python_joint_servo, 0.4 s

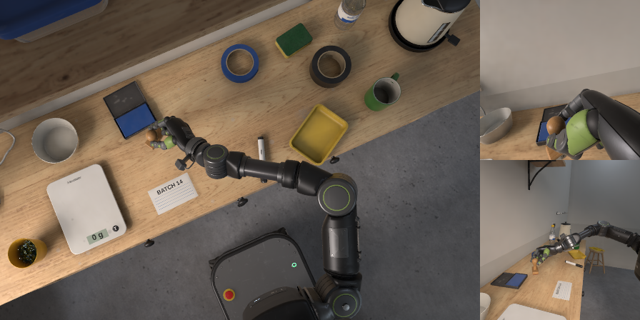R joints 108 28 67 88 52 25 -49, 635 103 111, 22 80 -56, 96 -27 0, 15, tips 16 29 113, 18 70 113, 6 50 62, -12 46 56, -25 44 52. Torso joints 634. Camera 352 -14 1344, 10 -5 -99, -41 -91 1
arm.servo_j([1.885, 0.483, 1.163, 1.533, 0.904, 0.437, -0.857])
arm.gripper.move(0.015)
arm.move_thumb(0.016, 0.029, 0.113)
arm.move_index(0.018, 0.070, 0.113)
arm.move_middle(0.006, 0.050, 0.062)
arm.move_ring(-0.012, 0.046, 0.056)
arm.move_little(-0.025, 0.044, 0.052)
torso.move(0.634)

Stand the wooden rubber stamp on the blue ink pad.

arm.servo_j([1.787, 0.137, 1.222, 1.137, 0.825, 0.710, -0.645])
arm.gripper.move(0.000)
arm.move_thumb(0.017, 0.039, 0.110)
arm.move_index(0.019, 0.063, 0.112)
arm.move_little(-0.025, 0.044, 0.053)
